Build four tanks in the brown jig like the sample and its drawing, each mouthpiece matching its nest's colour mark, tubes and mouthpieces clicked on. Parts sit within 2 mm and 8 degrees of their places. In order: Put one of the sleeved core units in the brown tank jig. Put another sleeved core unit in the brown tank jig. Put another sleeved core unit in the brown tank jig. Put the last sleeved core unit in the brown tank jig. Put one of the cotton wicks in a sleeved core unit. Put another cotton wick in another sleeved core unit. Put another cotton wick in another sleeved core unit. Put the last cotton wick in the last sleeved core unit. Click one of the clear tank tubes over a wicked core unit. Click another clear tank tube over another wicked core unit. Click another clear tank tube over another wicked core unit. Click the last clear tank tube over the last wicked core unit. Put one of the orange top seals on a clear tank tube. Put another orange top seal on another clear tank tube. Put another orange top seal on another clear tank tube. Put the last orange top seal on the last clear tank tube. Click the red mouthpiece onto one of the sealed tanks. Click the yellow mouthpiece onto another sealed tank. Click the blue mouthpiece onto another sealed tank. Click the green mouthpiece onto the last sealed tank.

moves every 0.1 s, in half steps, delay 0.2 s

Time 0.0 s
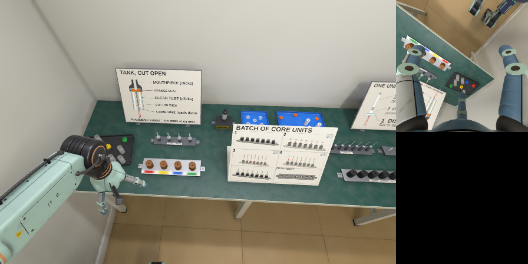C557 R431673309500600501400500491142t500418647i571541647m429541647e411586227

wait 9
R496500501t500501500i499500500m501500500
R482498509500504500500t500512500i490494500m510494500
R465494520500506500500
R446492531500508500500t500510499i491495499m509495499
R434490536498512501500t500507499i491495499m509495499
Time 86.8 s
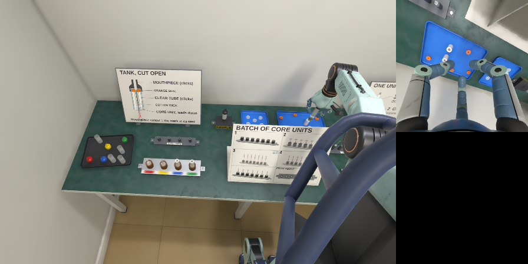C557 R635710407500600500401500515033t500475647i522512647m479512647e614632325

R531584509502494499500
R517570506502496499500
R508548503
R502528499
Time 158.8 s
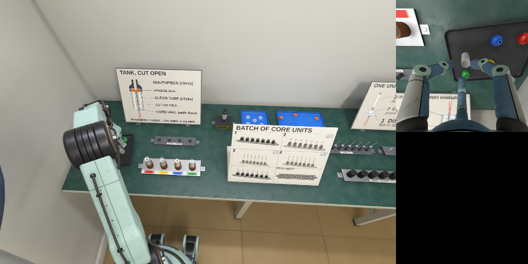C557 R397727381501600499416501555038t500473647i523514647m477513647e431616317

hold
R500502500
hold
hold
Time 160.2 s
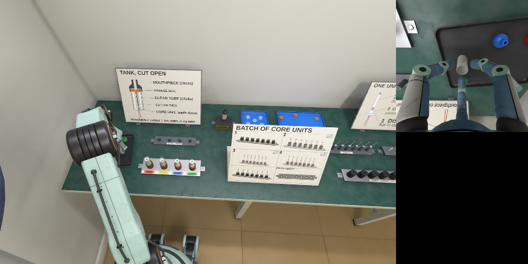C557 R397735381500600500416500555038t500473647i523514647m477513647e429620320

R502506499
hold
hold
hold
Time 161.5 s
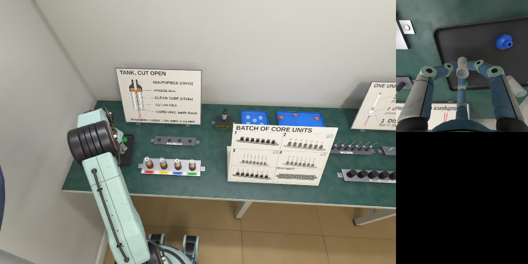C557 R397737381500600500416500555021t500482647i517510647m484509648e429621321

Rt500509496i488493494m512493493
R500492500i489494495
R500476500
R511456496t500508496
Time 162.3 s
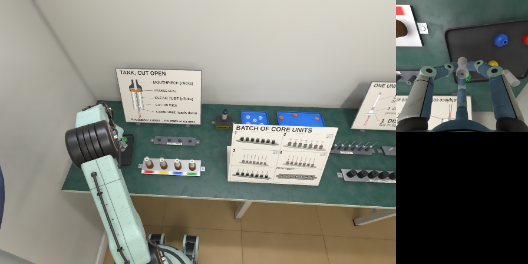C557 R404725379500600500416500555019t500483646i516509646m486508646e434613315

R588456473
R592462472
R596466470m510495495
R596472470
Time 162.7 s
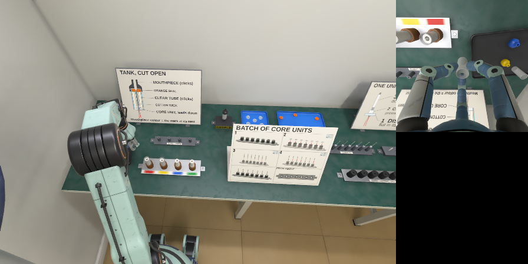C557 R423714373500600500416499555019t500483646i516509646m486508646e445602305

R596476470
R598478469
R598482469
R598488469
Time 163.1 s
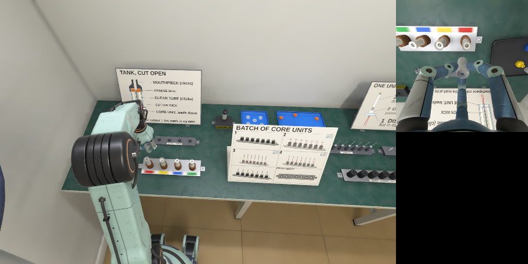C557 R444709367500600500416499555019t500483646i517509646m486508646e453596296

R599494469
R588506473
R569518480
R543524488
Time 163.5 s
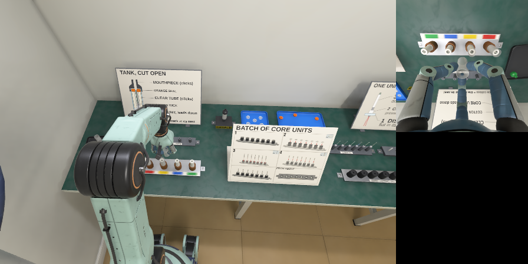C557 R465707360499600500416499555019t500483646i517509646m486508646e458593290

R518522495
R504516499
R500510500
hold
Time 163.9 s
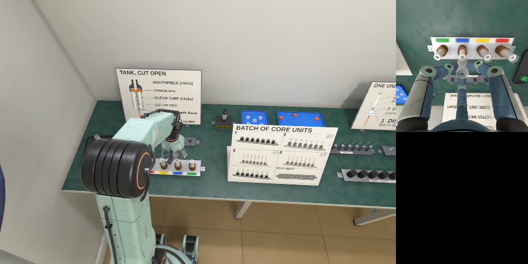C557 R471712359500600500416500555019t500483646i517509646m486508646e460594292

R500502500
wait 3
Ri489493494m509494495
hold
hold
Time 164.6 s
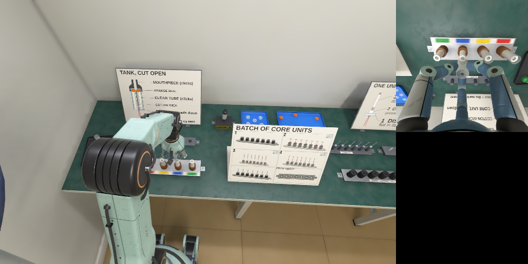C557 R471713359500600500416500555019t500483646i517509646m486508646e460595293

R498506501499500503500
R498510501497500503500
R500512500
R500512500
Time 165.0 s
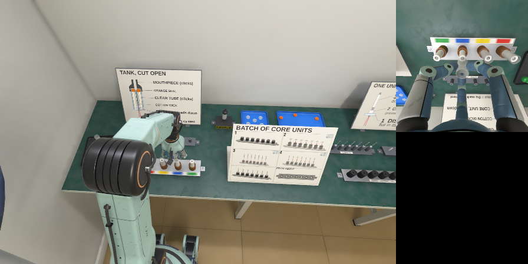C557 R471714359499600499416500555019t500483646i516509646m486508646e460595294

R500514500
R500516500
R500514500
R500510500
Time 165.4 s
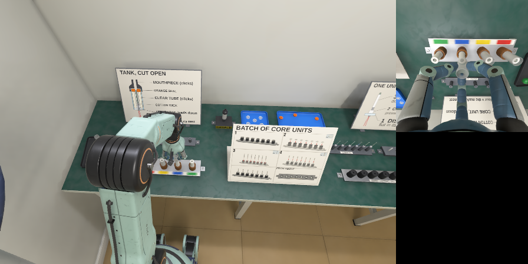C557 R471716359499600499416500555019t500483646i516509646m486508646e461596296

hold
hold
hold
R500506500
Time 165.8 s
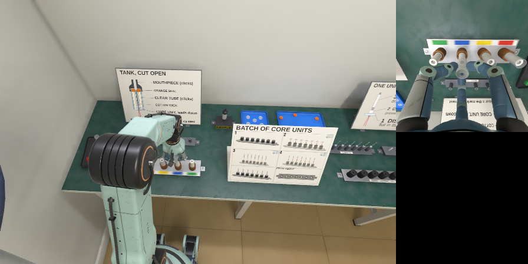C557 R471718359499600499416500555019t500483646i516509646m486508646e461597297

R500514500
R500522500
R500526500
R500526500
R500526500
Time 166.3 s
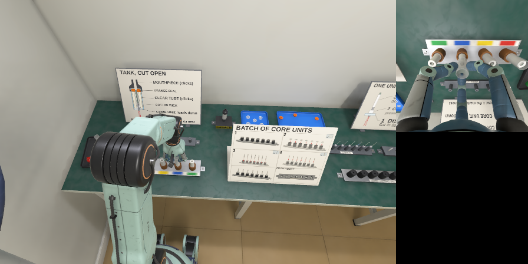C557 R471722359499600499416500555019t500483646i516509646m486508646e461598299

R500520500
R500514500
R499510498
R500506500
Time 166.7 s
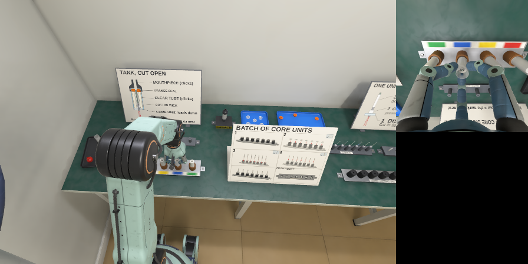C557 R471727359499600499416500555019t500483646i516509646m486508646e462600302

R500504500
hold
hold
hold
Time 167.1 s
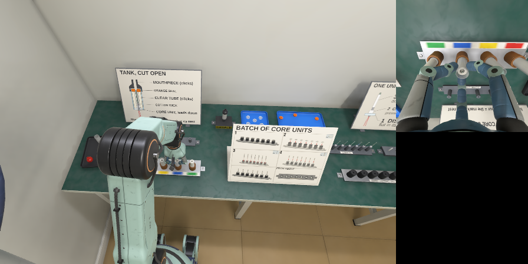C557 R471728359499600499416500555019t500483646i516509646m486508646e462600303

Rt500515492i482488489m517490490
Rt500524486i472483480m527484481
R500504500t500526484i469481476m531483477
R500508500m530483477
R500512500
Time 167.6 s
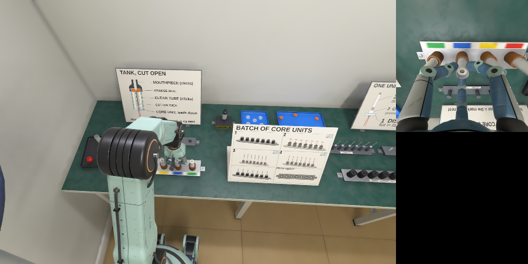C557 R471728359499600499416500555017t500484646i516509646m486507646e462600303

R500516500m529483478
R500516500
R499516498
Ri469482476m530482476
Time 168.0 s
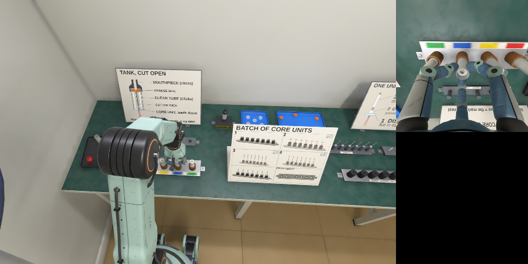C557 R471729359499600499416500555017t500484645i516509645m487508645e462601303

R500514500
R500508500
R499500498
R499494498
R500490500
R500490500
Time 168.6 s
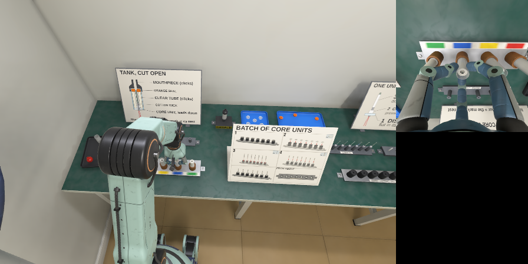C557 R471728359499600499416500555017t500484645i516509645m487507645e462600303

R500492500
hold
R500498500
hold
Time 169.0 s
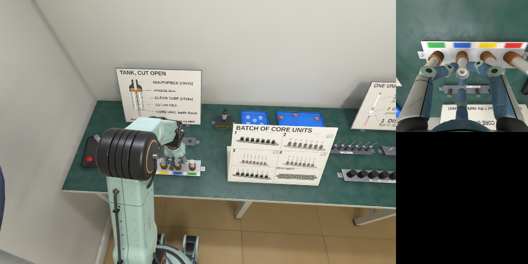C557 R471727359499600499416500555017t500484645i515509645m487507645e462600302

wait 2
R500504500
R500510500
R500510500
R500508500
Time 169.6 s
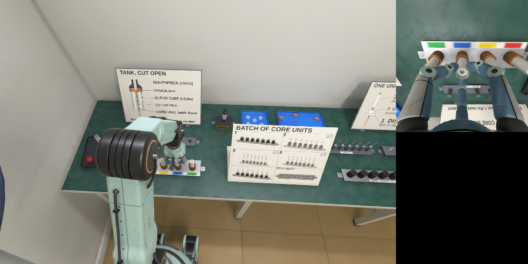C557 R471727359499600499416500555017t500484645i515509645m487507645e462600302

R500506500
hold
hold
Rt500519490i476485484m524487484
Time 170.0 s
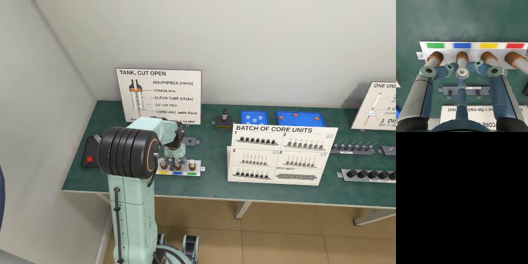C557 R471728359499600499416500555018t500484645i516509646m486508646e462601303

Rt500507497i491495496m509495496
Rt500499500i501500500m499500500
Rt500497500i502501500m498501500
Rt500495500i504502500m496502500
Rt500491500i507504500m492505500
Rm492505500
Rt500496501i503502501m495503501
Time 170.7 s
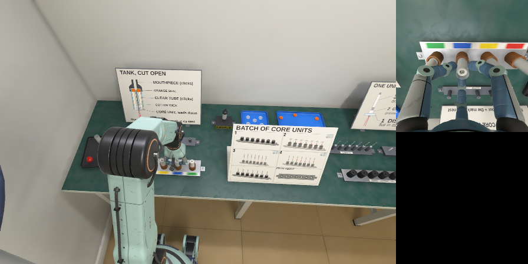C557 R471729359499600499416500555029t500478646i520512646m482510646e462601303

R500496500
R500478500
R496458501
R474448510
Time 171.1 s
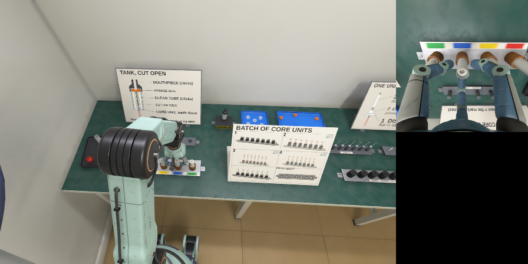C557 R471727359499600499416500555038t500473647i524514647m476513647e462600302

R448446520
R425460528
R412476533
R405488536500500500500
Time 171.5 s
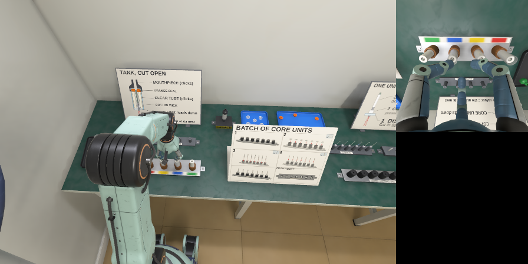C557 R461716362499600499416500555038t500473647i523514647m476513647e458597297

R403494537
R402496535
R402498535
R405500536
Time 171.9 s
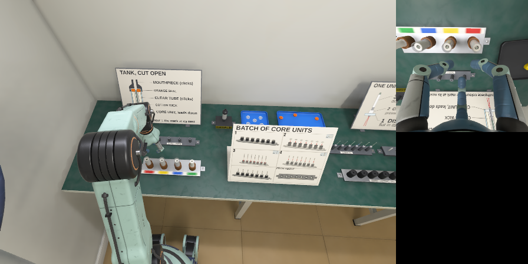C557 R439714370500600499416501555038t500474647i523514647m476513647e451600302

R403502537502498499500
R402504535
R402506535
R405508536
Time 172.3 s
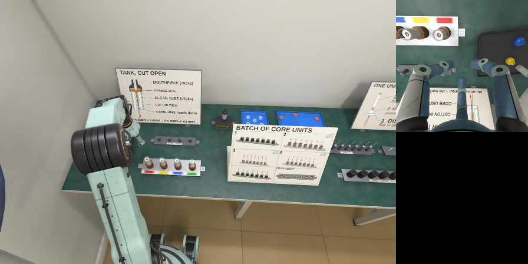C557 R417714378501600499416501554038t500474647i523514647m476513647e442606309

R405508536
R405510536
R404512534
R404516534503500501500
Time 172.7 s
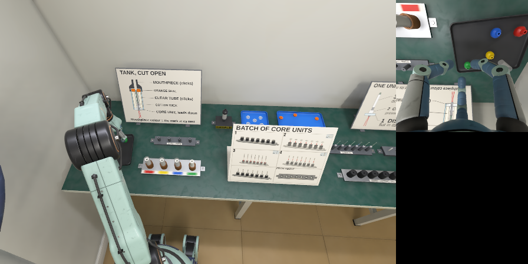C557 R396716386501600499416501554038t500474647i523514647m476513647e431616317

R405520536
R406526535
R412530533
R431536526
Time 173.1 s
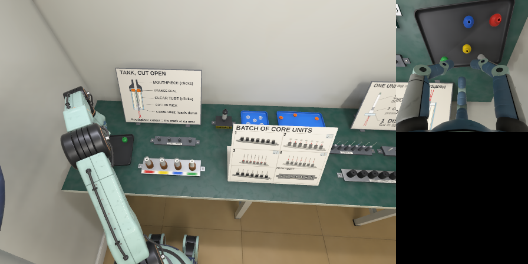C557 R375720393501600499416501554038t500474647i523514647m476513647e418631323

R453538518
R476530509
R491522504
R498512501
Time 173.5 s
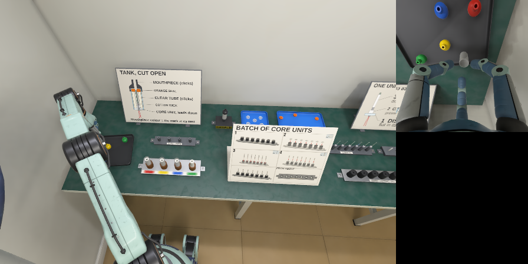C557 R364727397500600499416501554038t500474647i523514647m476513647e411646327

R500506500
hold
hold
hold
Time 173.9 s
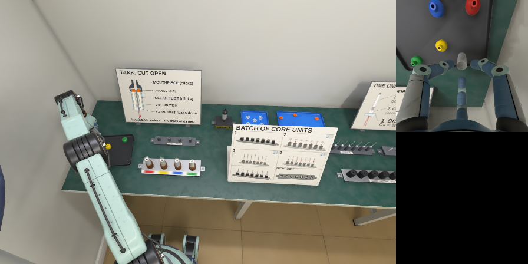C557 R364729397500600500416500554038t500474647i523514647m476513647e410646327

R503504501
R503508501
R502512499
R500516500
R500522500
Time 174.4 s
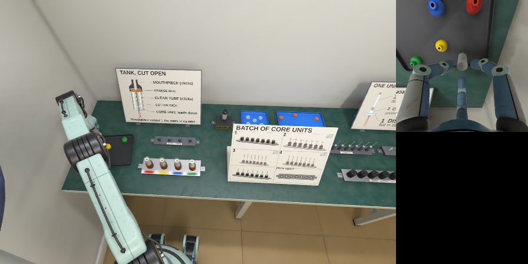C557 R364731398500600500416500554038t500474647i523514647m476513647e411647328

R500526500
R500522500
R500516500
R500508500
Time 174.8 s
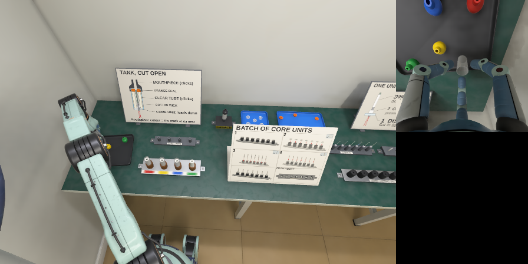C557 R364736398500600500416500554038t500474647i523514647m476513647e410649328

R500504500
hold
hold
hold
Rt500505500i495497500m505497500
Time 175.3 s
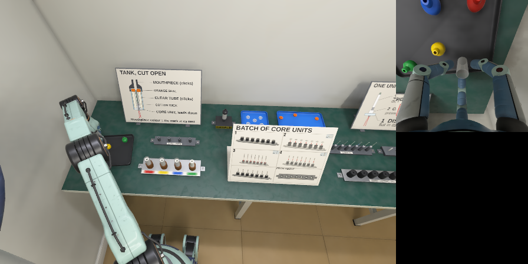C557 R364737398500600500416500554038t500474647i523514647m476513647e410650328

hold
Rt500505500i495497500m505497500
Rt500505500i495497500m505497500
Rt500505500i495497500m505497500
Rt500505500i495497500m505497500
